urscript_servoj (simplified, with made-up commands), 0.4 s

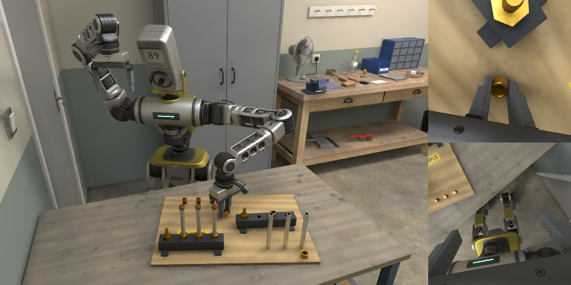R joints 164 18 -122 75 -25 110 -132, 324 -108 473, 0 0 -100, 0 -100 0, 110. L joints 106 64 -119 114 -90 74 -81, 390 288 34, 0 0 -100, 77 -64 0, 21. Torso joints 400. Base. Camera 1322 394 770, -89 -14 -43, -15 99 -1
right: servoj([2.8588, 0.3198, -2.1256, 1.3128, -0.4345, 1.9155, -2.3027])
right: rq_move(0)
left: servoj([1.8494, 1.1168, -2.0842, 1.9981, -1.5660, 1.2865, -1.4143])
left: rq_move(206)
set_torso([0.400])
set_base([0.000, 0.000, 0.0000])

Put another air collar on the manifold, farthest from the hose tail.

right: servoj([2.8585, 0.3212, -2.1261, 1.3176, -0.4350, 1.9119, -2.3018])
left: servoj([1.9798, 1.3395, -2.0836, 1.9480, -1.5282, 1.4374, -1.6166])
left: rq_move(254)
set_torso([0.401])
set_base([0.000, 0.000, -0.0001])
